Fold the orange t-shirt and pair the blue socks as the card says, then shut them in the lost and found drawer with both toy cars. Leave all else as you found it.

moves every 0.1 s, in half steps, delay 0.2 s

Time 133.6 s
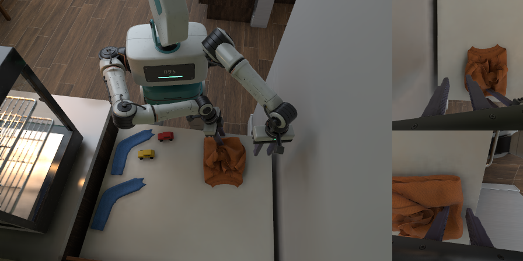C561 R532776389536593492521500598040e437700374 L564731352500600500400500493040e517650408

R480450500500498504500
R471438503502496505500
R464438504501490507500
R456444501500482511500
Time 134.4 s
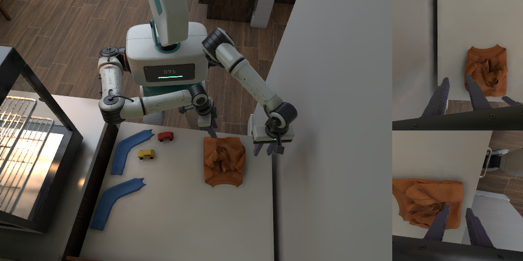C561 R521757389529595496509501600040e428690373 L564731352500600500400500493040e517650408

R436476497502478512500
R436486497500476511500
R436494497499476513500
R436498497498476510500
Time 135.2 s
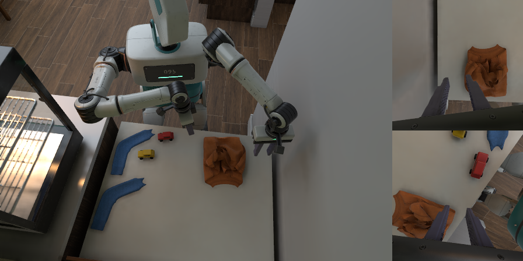C561 R493749388514599503473501596040e409687371 L564731352500600500400500493040e517650408

R432504497498476510500
R431504499499476508500
R431506499497476507500
R429506498496476509500
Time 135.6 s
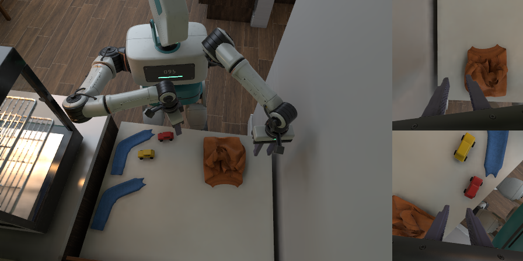C561 R478750388507600502455502589040e399688372 L564731352500600500400500493040e517650408

R497502501500498500500
hold
hold
hold
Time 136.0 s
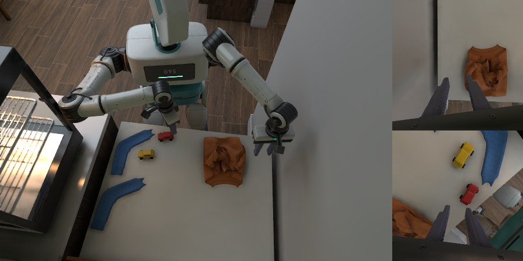C561 R474750388506600502450501586037e396689373 L564731352500600500400500493040e517650408

hold
hold
Le516488509
Le526480515
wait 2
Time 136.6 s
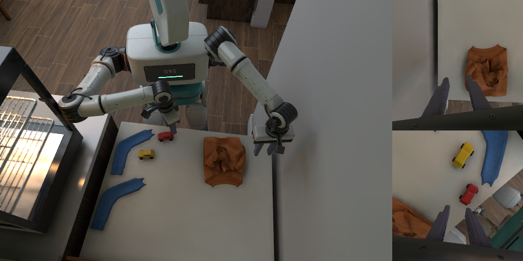C561 R474750388506600502450501586037e396689373 L564731352500600500400500493040e520647409

L496500498
hold
hold
hold
hold
R498500499500500500500
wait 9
R498500499
hold
hold
hold
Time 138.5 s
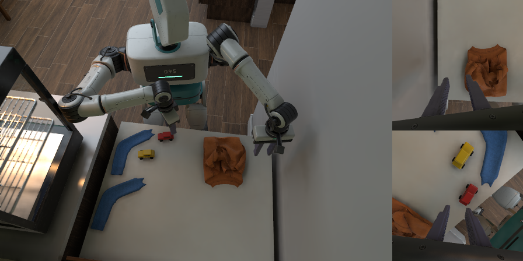C561 R474750389505600502449501586037e396688373 L564731352500600500400500493040e520647410

hold
R498500499500500500500
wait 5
R498500499500500500500
hold
hold
hold
L500500500
L498500499
L498500499e493506495
Le488510493
Le485512489
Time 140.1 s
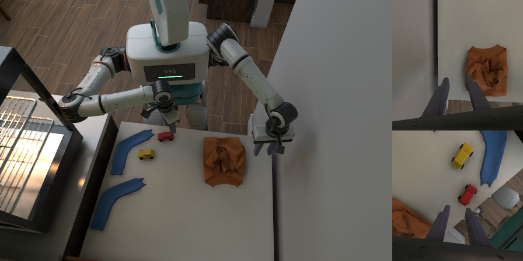C561 R473750389505600502449501586037e396688373 L564731352500600500400500493040e519647409

hold
L497496497e479516489
hold
R501500498
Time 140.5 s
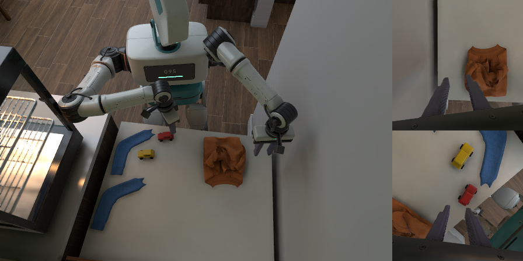C561 R473750389505600502449501586037e396688373 L564731352500600500400500493040e517649408

R510498498498498499500
R525498497498496499500
R541498500496494498500
R550498499494492498500
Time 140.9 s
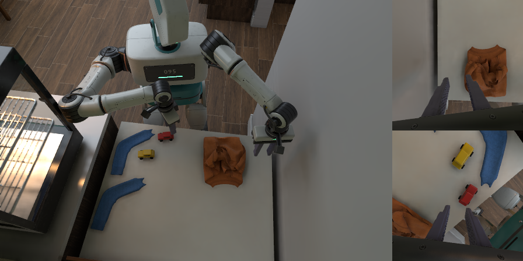C561 R474750388505600502448501585037e397688372 L564731351500600500400500493040e515651407

R555496499494490500500
R555496497494490500500
R556498500494490498500
R555498499494490498500
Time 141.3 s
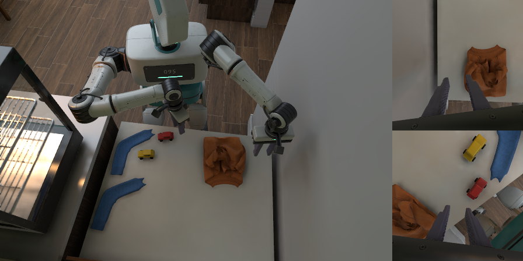C561 R484750388505600499443504582037e408687372 L564731351500600500400500493040e515651407

R555498497494490498500
R555498499494490498500
R546498500494492498500
R533498499496494498500
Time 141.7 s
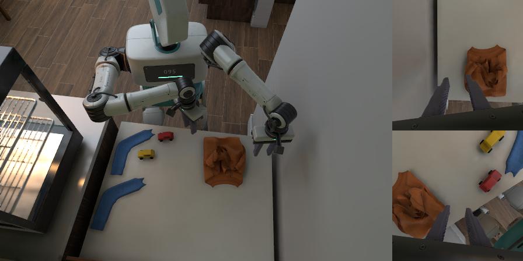C561 R496749388506600495437508577037e419686372 L564731351500600500400500493040e515651407

R518498499
R504498500498500499500
R500500500
hold
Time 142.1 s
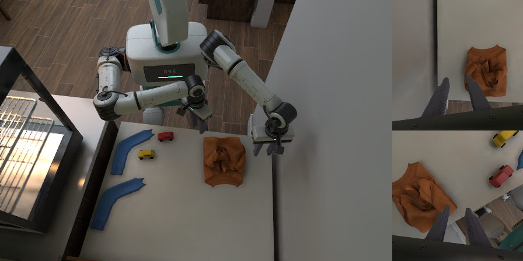C561 R504749388507599493434510574037e426685374 L564731351500600500400500493040e515651407

hold
Le510490508
Le522482516
Le529478519
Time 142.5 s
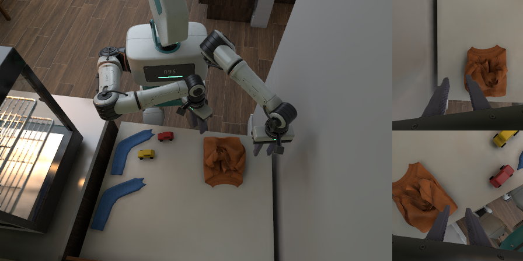C561 R504749388507599492434511574037e426685374 L564731351500600500400500493040e515651407

Le525482517
hold
hold
hold
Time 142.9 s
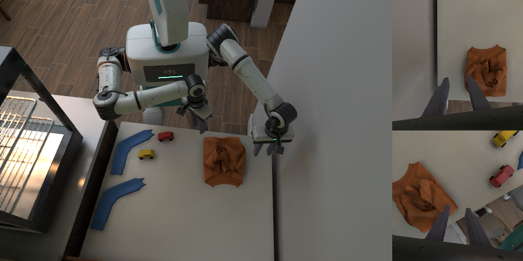C561 R504749388507599492434511574037e426685374 L564731351500600500400500493040e521647410

B500500498
B497500489
B491500473
R497498501 L498500499 B485500456
L496498500498502499500 B481501444
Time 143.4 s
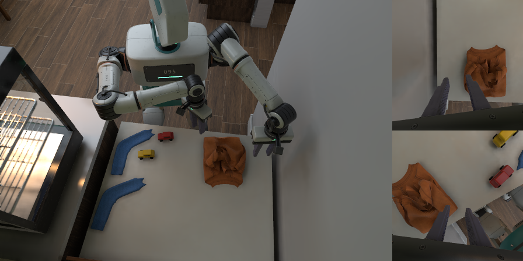C561 R503749388507599492435511575037e425685374 L563731350500600500400500494040e520647410

R498500499 B480501438
L500500500500500500500 B481501438
B483501444
B486501457
